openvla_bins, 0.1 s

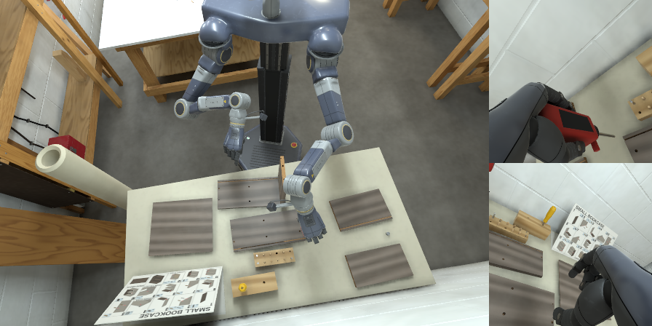R -26 -24 1089, 2 65 76, -23 75 -62, 33, tips 16 14 125, 15 79 125, 7 44 74, -10 40 66, -22 40 59. L 234 246 937, 25 34 90, -28 -87 41, 35, tips 14 -20 124, 20 -70 125, 3 -70 125, -13 -62 122, -28 -66 109. Base. Camera 2031, -8 -40 -91

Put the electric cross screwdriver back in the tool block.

128 129 128 128 128 128 86 128 128 128 128 128 128 128 128 128 128 128 128 128 128 128 128 129 128 128 128 128 54 128 128 128 128 128 128 128 128 128 128 128 128 128 128 128 141 127 126
